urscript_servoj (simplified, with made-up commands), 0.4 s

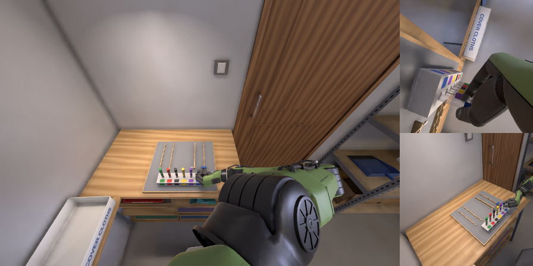R joints -46 53 100 29 -41, 338 -344 97, 92 -12 -37, 13 99 0, 4, tips 15 32 124, 16 57 126, 6 44 72, -10 40 64. Torso joints 800. Base. Head -51 44. Camera 102 -64 759, 45 -56 -69, -78 -63 0
servoj([-0.7991, 0.9234, 1.7454, 0.4998, -0.7142])
rq_move(246)
set_thumb([0.015, 0.032, 0.124])
set_index([0.016, 0.057, 0.126])
set_middle([0.006, 0.044, 0.072])
set_ring([-0.010, 0.040, 0.064])
set_torso([0.800])
set_base([0.000, 0.000, 0.0000])
set_head([-0.8883, 0.7677])

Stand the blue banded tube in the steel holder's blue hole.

servoj([-0.7614, 0.8024, 1.7345, 0.4243, -0.7602])
rq_move(255)
set_thumb([0.015, 0.035, 0.124])
set_index([0.016, 0.054, 0.125])
